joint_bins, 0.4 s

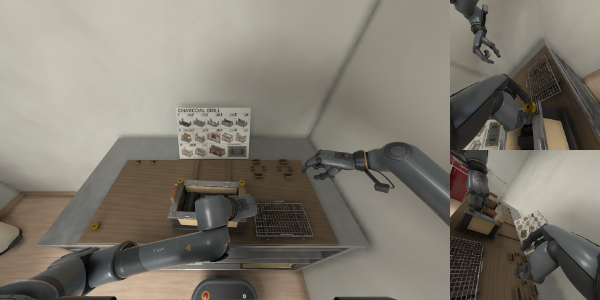R joints -13 69 13 116 112 -60 -51, 474 -328 228, 15 26 -95, 49 82 30, 21, tips 17 21 124, 26 72 125, 6 44 74, -13 40 66. L joints 18 33 -67 134 8 -69 7, 354 -66 149, 28 3 -96, -30 95 -6, 4, tips 11 -33 122, 25 -62 124, 6 -44 68, -13 -40 61. Torso joints 776. Base. Head 0 45. Camera 133 -1 693, 70 0 -71, 0 -100 0

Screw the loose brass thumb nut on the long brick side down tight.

128 128 128 128 128 128 128 53 128 128 128 128 128 128 128 128 128 128 128 128 141 141 132 131 166 144 99 0 129 128 127 128 128 128 128 128 125 128 127 127 128 128 128 128 128 128
